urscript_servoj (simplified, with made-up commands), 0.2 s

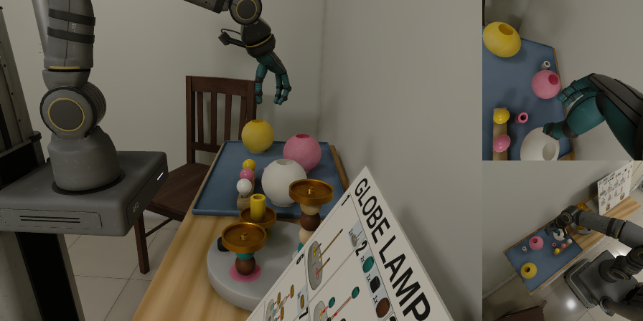R joints -14 4 4 106 15 45 -33, 444 168 229, -12 -11 -99, 73 66 -16, 42, tips 13 12 105, 18 67 105, 3 67 105. Torso joints 506. Base. Camera 479 -659 410, -12 92 -38, 99 12 -3
servoj([-0.2388, 0.0626, 0.0764, 1.8557, 0.2605, 0.7921, -0.5679])
rq_move(121)
set_thumb([0.013, 0.012, 0.105])
set_index([0.018, 0.067, 0.105])
set_middle([0.003, 0.067, 0.105])
set_torso([0.506])
set_base([0.000, 0.000, 0.0000])

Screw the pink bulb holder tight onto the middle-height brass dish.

servoj([-0.1999, 0.1549, 0.1045, 1.8905, 0.4285, 0.7226, -0.9090])
set_thumb([0.013, 0.011, 0.105])
set_index([0.017, 0.067, 0.105])
set_base([0.000, 0.000, 0.0001])
